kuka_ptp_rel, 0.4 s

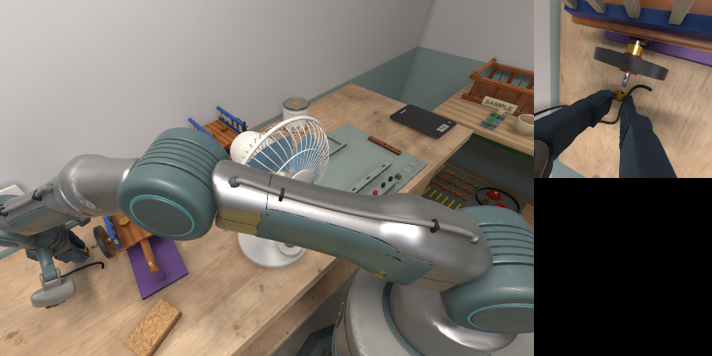R joints -32 68 49 -17 52 -33, 735 378 62, 30 -8 -95, -92 25 -31, 17. Torso joints 273. Base. Camera 131 303 658, 49 -52 -70, -75 -66 -4

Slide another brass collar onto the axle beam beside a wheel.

PTP_REL {A1 0.44, A2 -1.04, A3 2.20, A4 0.45, A5 -1.02, A6 -0.40}
GRIP(13.0)
